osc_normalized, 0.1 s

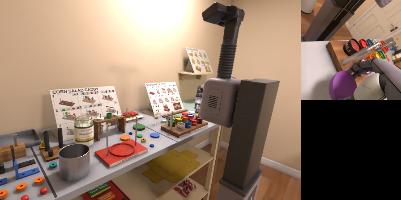R 394 -428 929, 0 0 -100, -36 93 -1, 52, tips 13 5 105, 20 69 105, 4 70 105, -8 34 50. Base. Camera -291 806 1317, 69 -68 -23, -69 -72 6

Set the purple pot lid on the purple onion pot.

[-0.001, 0.037, 0.079, -0.002, 0.000, -0.118, 0.06, 0.000, 0.000, 0.000, 0.000, 0.000, 0.000, 0.000, 0.000, 0.000, 0.000, 0.000, 0.000, 0.000, 0.000, 0.000]
